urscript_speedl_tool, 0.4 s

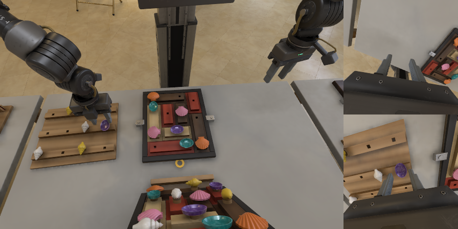R -248 540 325, 0 100 0, 99 0 12, 43. L 345 413 419, 0 100 0, -95 0 -32, 47. Camera 1393, 1 84 54, 100 -1 0

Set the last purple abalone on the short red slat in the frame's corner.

speedl(in_tool([0.000, -0.001, 0.004, 0.00, 0.00, 0.00]), a=5) # right
rq_move(156) # right
speedl(in_tool([0.000, 0.000, 0.000, 0.00, 0.00, 0.00]), a=5) # left
rq_move(145) # left
